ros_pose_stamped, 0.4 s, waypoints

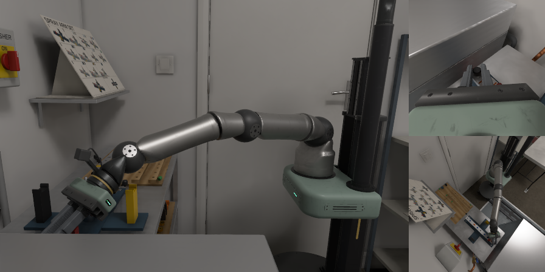R 769 559 80, 53 67 -52, 80 -60 5, 18. Base. Camera 478 1070 403, -1 -97 -23, -100 1 1
pose: {position: {x: 0.7686, y: 0.5587, z: 0.0801}, orientation: {x: -0.775, y: -0.401, z: -0.446, w: 0.201}}
gripper: {position: 0.0183}
base: {forward: 0.0000, left: 0.0000, turn_left: 0.000}

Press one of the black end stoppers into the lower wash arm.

pose: {position: {x: 0.7689, y: 0.5560, z: 0.0829}, orientation: {x: -0.767, y: -0.387, z: -0.459, w: 0.226}}
gripper: {position: 0.0000}
base: {forward: 0.0000, left: 0.0001, turn_left: 0.000}
